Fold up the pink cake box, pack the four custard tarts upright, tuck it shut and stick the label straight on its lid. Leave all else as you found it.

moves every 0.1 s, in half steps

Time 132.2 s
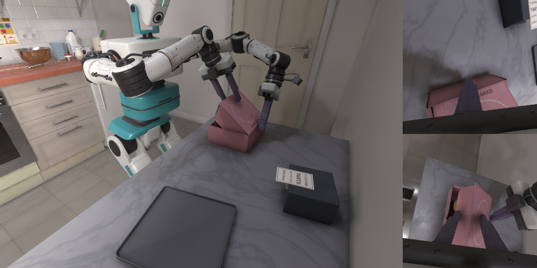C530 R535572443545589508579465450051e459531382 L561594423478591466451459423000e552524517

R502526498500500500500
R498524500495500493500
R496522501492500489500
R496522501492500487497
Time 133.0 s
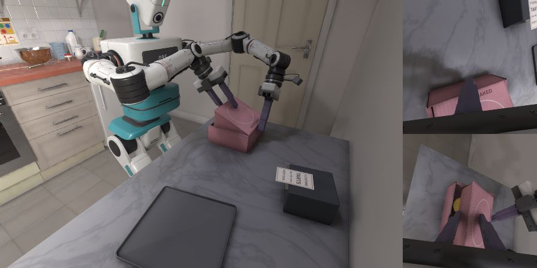C530 R534580444559580499571447454047e457536380 L562594423478591466451459423000e552524517

R491514507492500489500
R489508508500500500500
R487504508510500516500
R487506506520500533500
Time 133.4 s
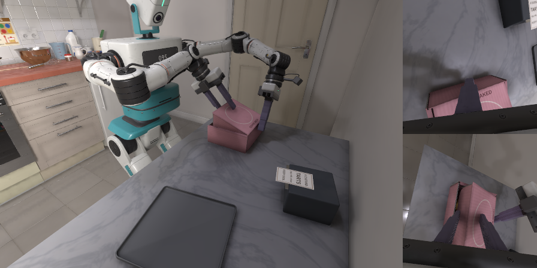C530 R531582446556583501573451453050e457537380 L561594423478591466451459423000e552524517

R487510506528500544500
R489518507530500547500
R491526507527500540500
R495526505518500529500
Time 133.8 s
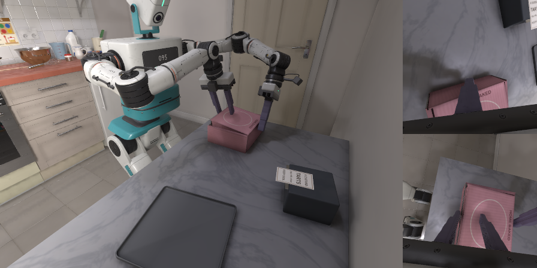C530 R529586447527594519583487447050e459539382 L561594423478591466451459423000e552524517

R497522504512500518500
R498518502507500509500
R500518500503500505500
R500514500501500504500
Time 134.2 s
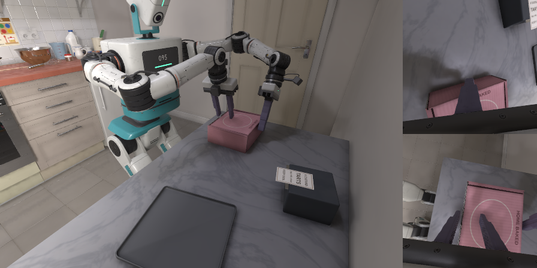C530 R529589447521595524584495446050e460542383 L561594423478591466451459423000e552524517

R500510500501500504500
R500510500
hold
hold
R500500500498500498500 L504488501
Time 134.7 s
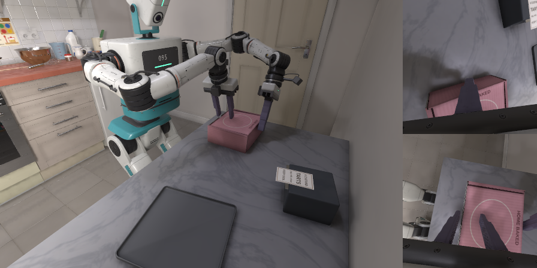C530 R529589447520595524584495446050e460542383 L561594423478591466451459423000e552524517

R500486500495500493500 L508474501
R501464494492500487500 L512452502
R502448484488500482500 L511438508502500498500
R503458462488498482500 L497446524507500495500
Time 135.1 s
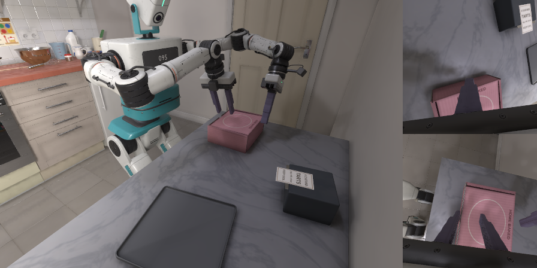C530 R529583446529594518583484447050e459538382 L564585424479592466451460423000e551520517

R507476436488498482500 L482460542513500492500
R511484411486496482500 L471468559518500488500e491448533
R513486393485496480500 L466470566520500489500e489446535
R512488387485496480500 L470478552518500490500
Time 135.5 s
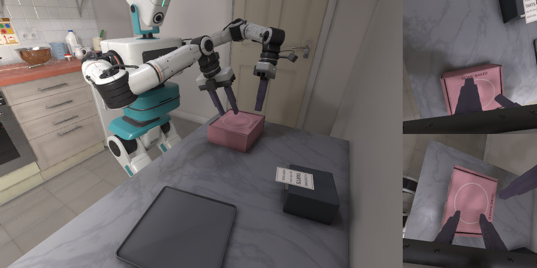C530 R531578427542590509581467452050e448537374 L558577436486596477448473419000e549509524

R512488385485496480500 L481488532511502493500
R513488383485496480500 L492496515506502499500
R513488383485496480500
R515486383485496478500
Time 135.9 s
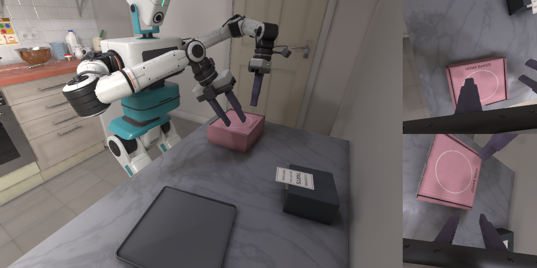C530 R534576402556583501576450459050e432539366 L556575440489598482447479418000e548506526

R514486385485496478500 L500502500
R512486385485496480500
R512486387485498480500
R510488400486498482500
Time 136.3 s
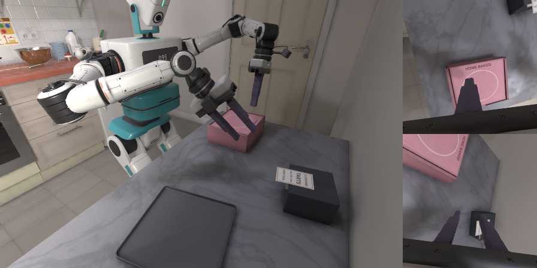C530 R537572376568573494568434468050e420542363 L556575440489598482447479418000e548506526

R508488418488498484500
R506492444492498489500
R503496468495498493500
R502498486
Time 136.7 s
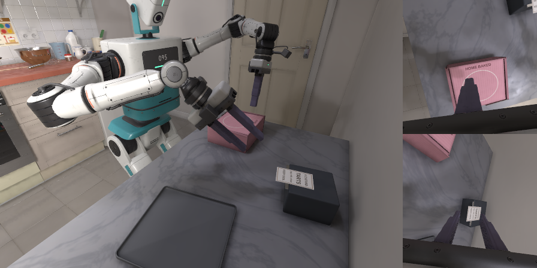C530 R538571363575566491562426474050e415543363 L556575440488598482447479418000e548506526

hold
hold
R500500500
R500502500498500498486
R504506499499500496500
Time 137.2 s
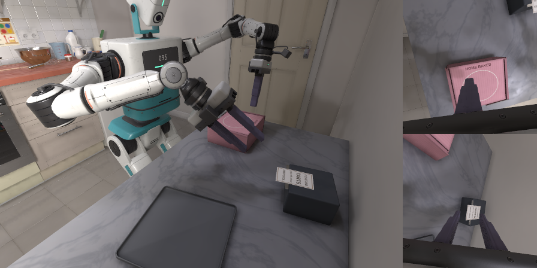C530 R538570362575565491561425474050e414543363 L556575440488598483447479418000e548506526

R511514495497500493500
R522526489494500487500
R528536486491500479500
R531540482491498477500
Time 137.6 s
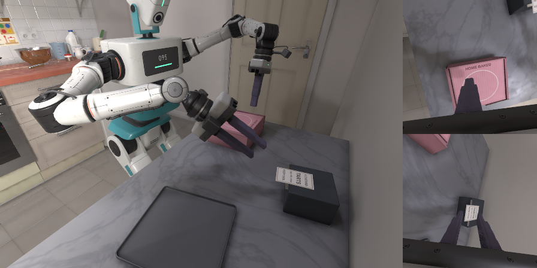C530 R543576360581557488554419478036e413548363 L556575440488598482447479418000e548506526

R531536484491498477500
R524528489492500483500
R513516494495500489500
R505506497
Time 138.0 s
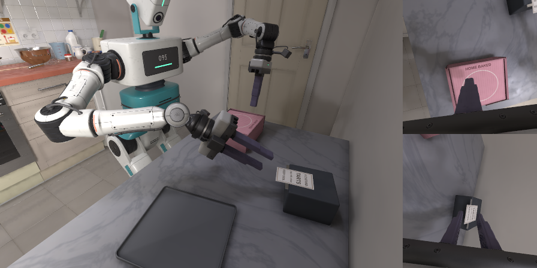C530 R548582358588545486543411483036e413555364 L556575440488598483447479418000e548506526

hold
hold
hold
R507506497499500496500
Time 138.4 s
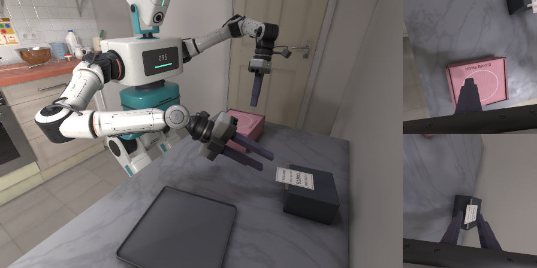C530 R548582357589544486542411483036e413555364 L556575440488598482447479418000e548506526

R515514494497500493500
R524522489495500491500
R528524488495500489500e517518506
R528520488497500492500e521516507
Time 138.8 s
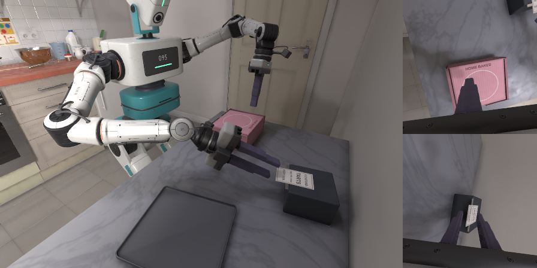C530 R553587355591538485536408486036e416559366 L556575440489598483447479418000e548507526

R528512488497500493500e523512507
R524508489e521506505
R519504493
R511502495500500498500
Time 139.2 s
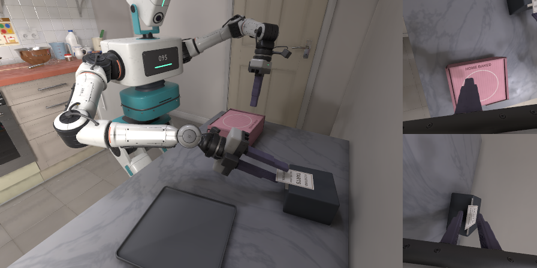C530 R558589353592535485533407487036e420560367 L556575440488598483447479418000e548507526

hold
R500500498
hold
R500500500500500500464
hold
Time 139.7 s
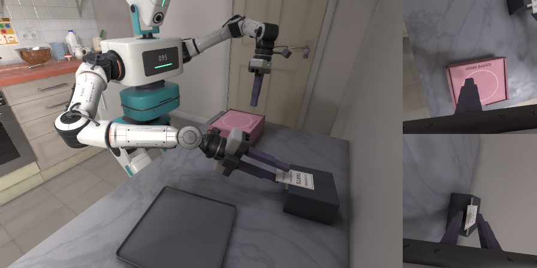C530 R558589353593535485533407486036e421561367 L556575440488598482447479418000e548507526

hold
hold
hold
hold
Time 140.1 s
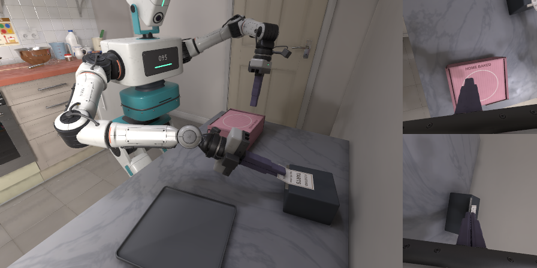C530 R558588353593534485532406487000e421560367 L556575440489598482447479418000e548507526

R500504500
R500496500
R500484500
R502462500501500504500
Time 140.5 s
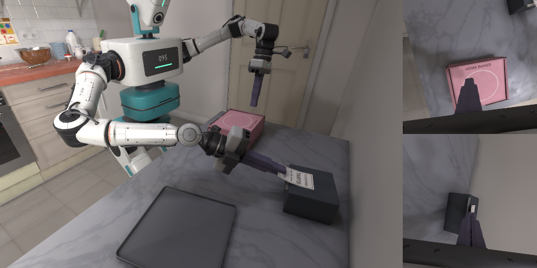C530 R558586353592535485533407486000e421560367 L556575440488598483447479418000e548507526

R500448500501500506500
R491440505503500508500
R478444511505500511500
R458452524505500511500 L498500502
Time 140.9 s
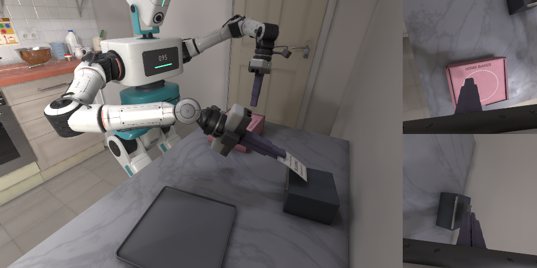C530 R555573355590542486540410484000e420551364 L556575440488598483447479418000e548507526

R445466543505502511500
R454482568503504508500
R471492591501506504500
R483498609502506502500 L500500500
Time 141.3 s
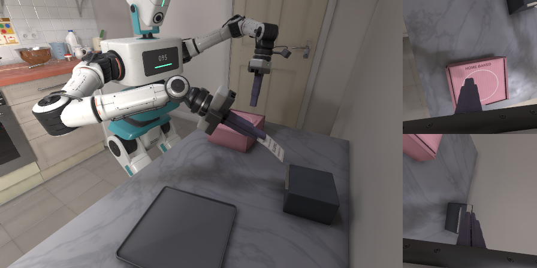C530 R546570371587547483544412481000e415549363 L555575440488598483447479418000e548507526

R485500617502506500500
R485500619502508500500e549512511
R485502619502508502500e563510515
R485500619500506502500e572514520
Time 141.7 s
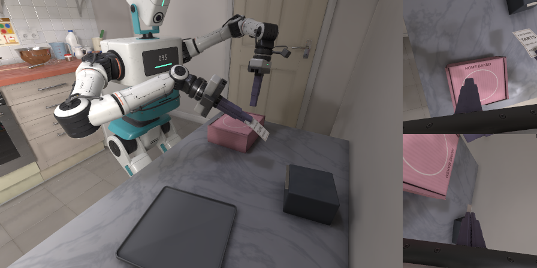C530 R543569398586547479543412478000e425552366 L555575440488598483447479418000e548506526

R485502619500506502500e587510531
R485502619502508502500
R485500617502508502500
R484500611500506502500e599490557
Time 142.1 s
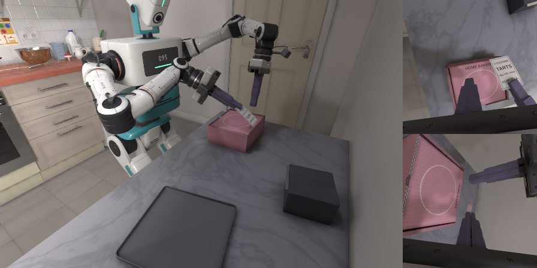C530 R539570424584548475543413475000e446554375 L555575440488598483447479418000e548507526

R486502601500506502500e593460558
R489506577500506500500e572452549
R493512550500504500500e546462535
R497520524e520484517
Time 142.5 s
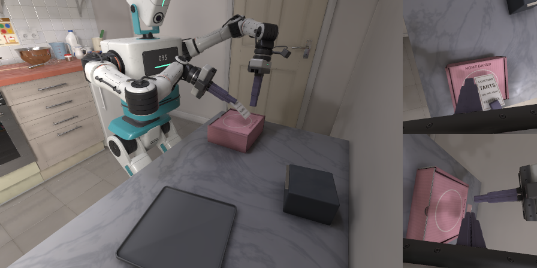C530 R537571439583548471541413474000e461546385 L555575440488598483447479418000e548507526

R499524508e504494503
R500518502e500496500
hold
hold
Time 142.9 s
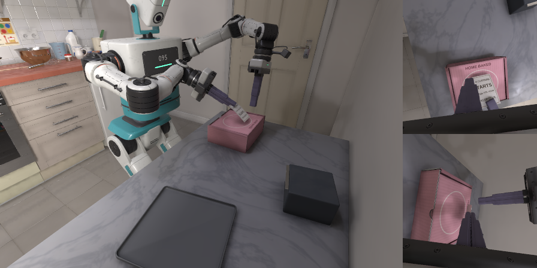C530 R537574439583548472542413473000e462545386 L555575440488598483447479418000e548507526

hold
hold
hold
R500508500e500496500
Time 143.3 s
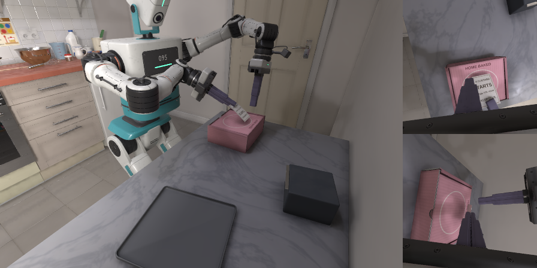C530 R537575439583549472542413473000e462545386 L555575440488598482447479418000e548507526

R500516500e500494500
R500522500e502492502 L495508493
R498524502e502490500 L490516484
R495522503e502494500 L484526473
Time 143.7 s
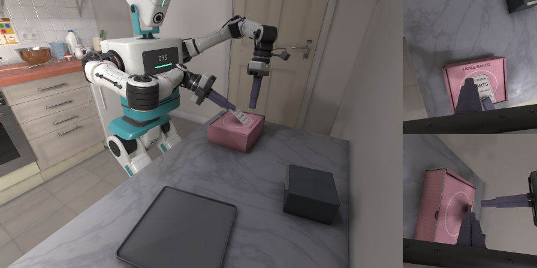C530 R537579440583548472542413473000e462543386 L554578438488598483447479418000e548507524

R493520505e504492503 L479532465
R491520505e504492503 L475536462
R493520505e505492505 L477538464
R493518505e505492505 L484532473
